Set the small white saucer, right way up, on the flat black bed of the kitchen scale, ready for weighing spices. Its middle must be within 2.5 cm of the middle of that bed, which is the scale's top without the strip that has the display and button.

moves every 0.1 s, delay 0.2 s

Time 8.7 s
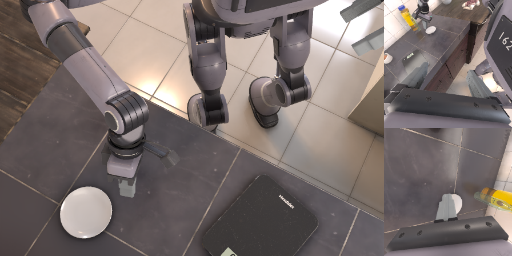C568 R471723303491590458483457411000e434671385 L581683373424562480501532595094e666704404

R488502510500503500510
R475505521500506500524
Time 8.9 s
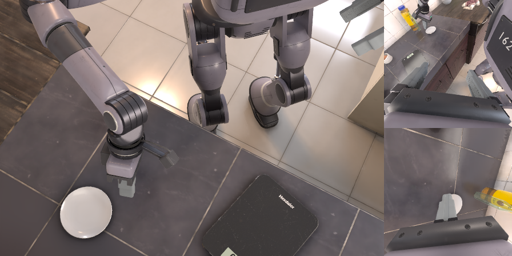C568 R471723303491590458483457411000e433671385 L581683373424562480501532595094e666704404

R466512529500509500500
R465518529500510500525
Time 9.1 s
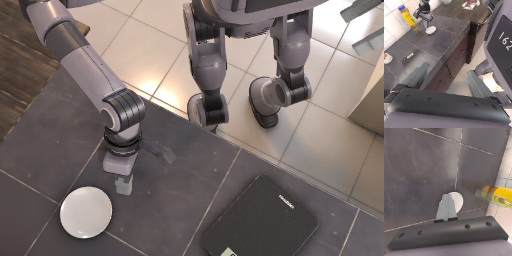C568 R468724306490590458480457412000e432672387 L581683373424562480501532595094e666704404

R470523521501509500500
R478524510501507500500
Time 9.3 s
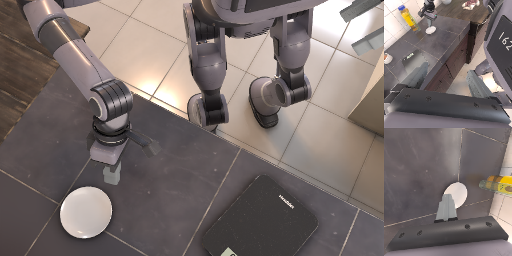C568 R462726311488590458476457413000e428680393 L581683373424562480501532595094e666704404

R487518502
R494511499500502500500
